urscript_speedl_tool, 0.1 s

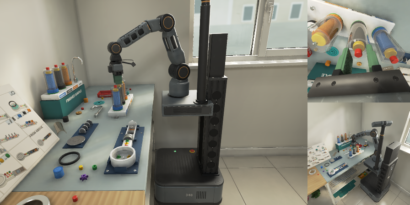R -223 253 1070, -1 100 0, 40 0 -92, 34. Base. Camera 427, -1 35 94, 100 4 0

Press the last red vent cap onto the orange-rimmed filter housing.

speedl(in_tool([-0.071, -0.029, -0.090, 0.00, 0.00, 0.09]), a=5)
rq_move(163)
set_base([0.000, 0.000, 0.00])
